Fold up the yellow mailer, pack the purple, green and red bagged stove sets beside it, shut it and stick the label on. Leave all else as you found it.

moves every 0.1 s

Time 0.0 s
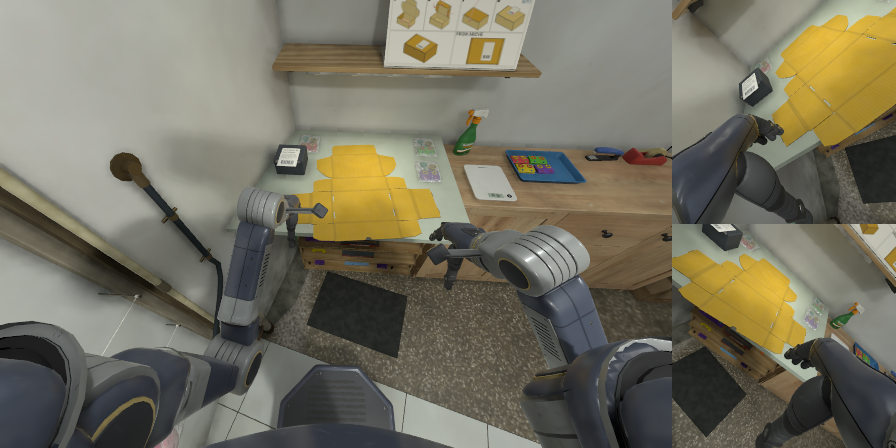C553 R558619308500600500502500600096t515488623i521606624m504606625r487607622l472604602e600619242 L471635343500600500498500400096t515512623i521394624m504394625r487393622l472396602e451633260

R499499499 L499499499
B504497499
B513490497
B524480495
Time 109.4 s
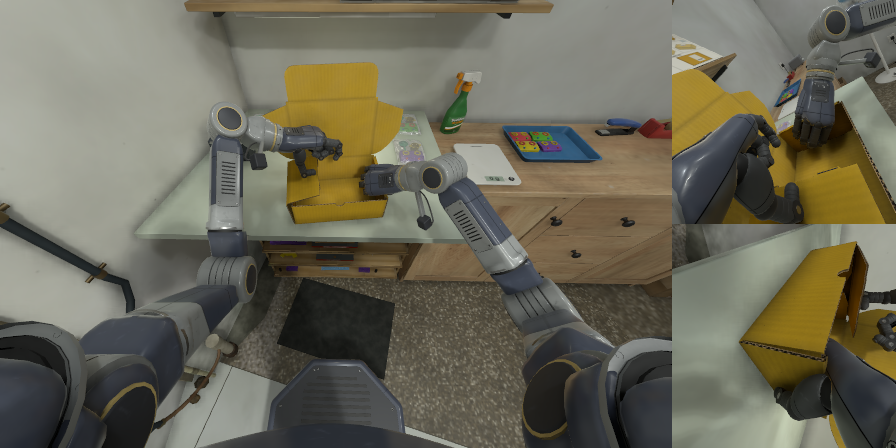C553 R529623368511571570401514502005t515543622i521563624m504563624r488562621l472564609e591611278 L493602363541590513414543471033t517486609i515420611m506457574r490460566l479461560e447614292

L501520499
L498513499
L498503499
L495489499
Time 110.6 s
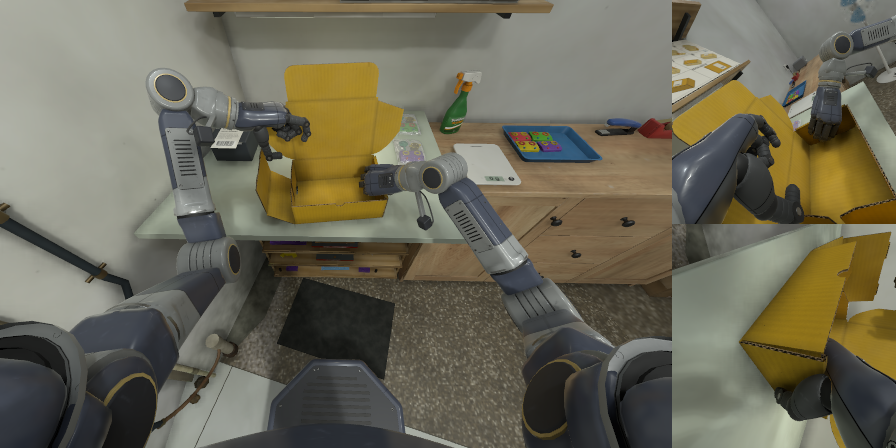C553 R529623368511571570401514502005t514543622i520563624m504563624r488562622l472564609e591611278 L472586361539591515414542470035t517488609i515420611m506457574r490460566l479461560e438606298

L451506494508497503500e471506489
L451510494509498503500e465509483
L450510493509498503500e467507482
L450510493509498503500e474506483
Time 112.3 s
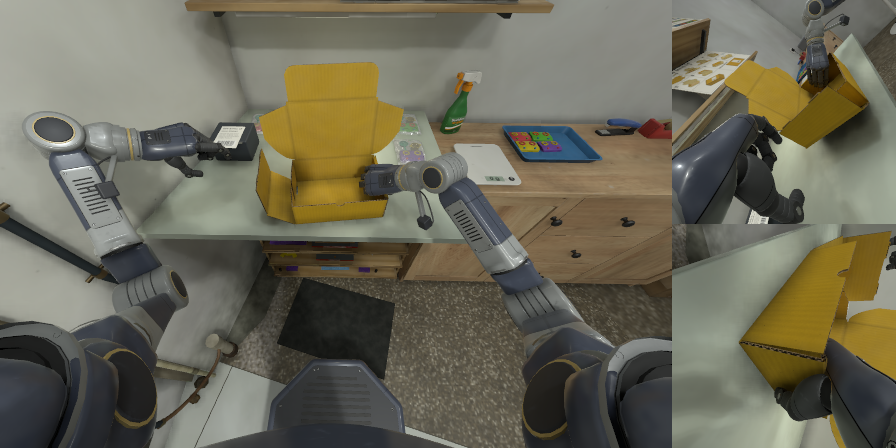C553 R529623368511571570401514502005t514543622i520563624m504563624r488563622l472564609e591611278 L427594356528586543412541475052t517496620i516406622m505452599r490462583l480463569e415612284

Lt499516503i505488502m499448527r498433539l492442538
L500499499t499508500m500466507l492441516
Lt500504499m500484499l497465498
Lm500492499r500492498l500487495
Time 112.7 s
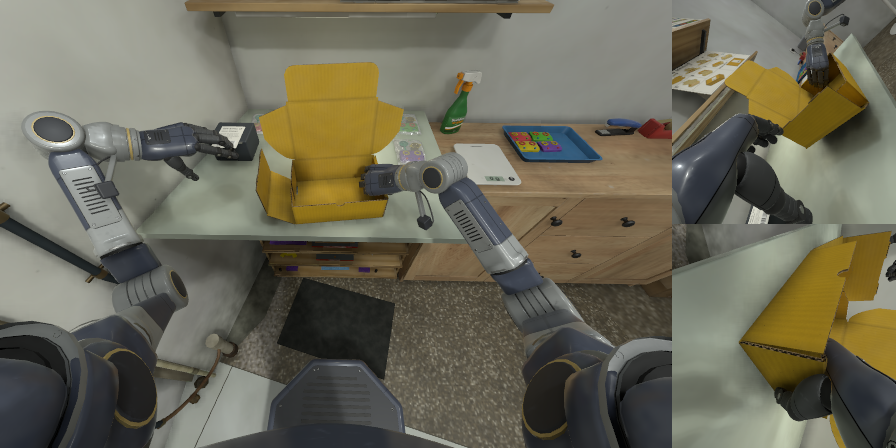C553 R529623368511571570401514502005t514543622i520563624m504563624r488563622l472564609e591611278 L427594356528586543412541475096t515511623i521394624m504398626r488396623l471403606e415612284

Lt500501500l501493497
Lt502487502
Lt503479503l500498499
Lt503472504
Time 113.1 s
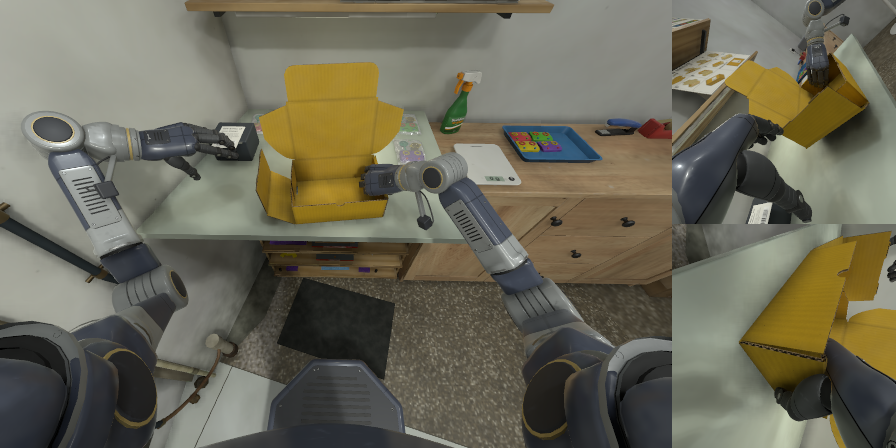C553 R529623368511571570401514502005t514543622i520563624m504563624r488563622l472564609e591611278 L427594356528586543412541475093t517502625i521394624m504394625r487393622l472397603e415612284

Lt501489503
Lt500494501
Lt501491499
hold
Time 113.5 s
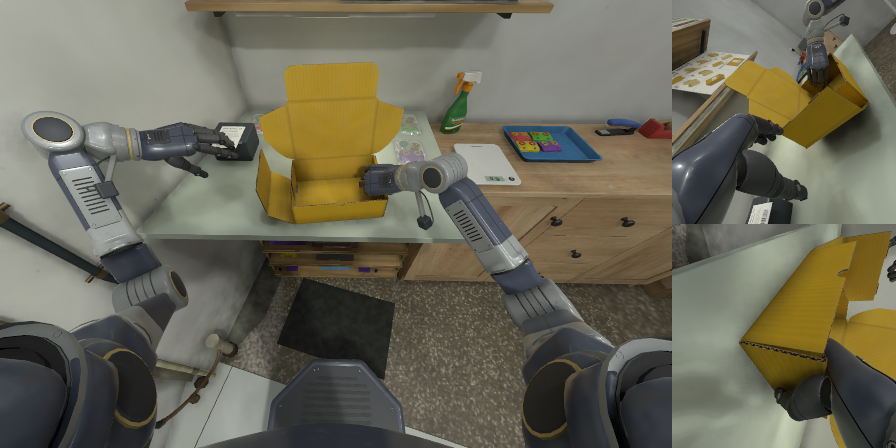C553 R529623368511571570401514502005t514543622i520563624m504563624r488563622l472564609e591611278 L427594356528586543412541475076t519485628i521394624m504394625r487393622l472396603e415612284

Lt501490498
Lt501490497
Lt501491497
hold
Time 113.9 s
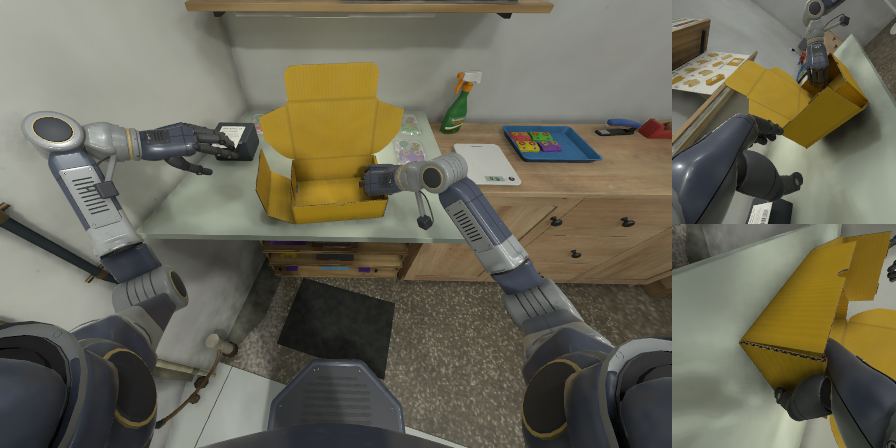C553 R529623368511571570401514502005t514543622i520563624m504563624r488563622l472564609e591611278 L427594356528586543412541475062t520471625i521394624m504394625r487393622l472396603e415612284

Lt501497500
hold
L502508500
L506525500
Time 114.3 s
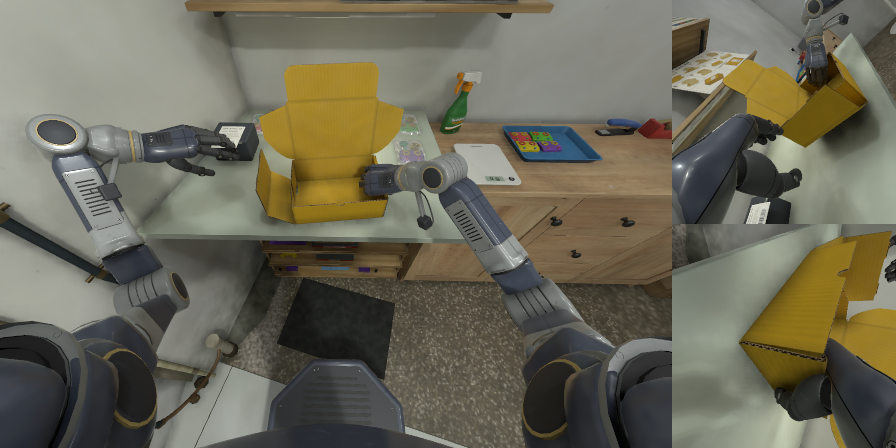C553 R529623368511570570401514502005t514543622i520563624m504563624r488563622l472564609e591611278 L427597356528586543412541475059t521468625i521394624m504394625r487393622l472396603e415612283

L512533500
L517528501501500499500
L523516502501500498500
L528504503501501498500
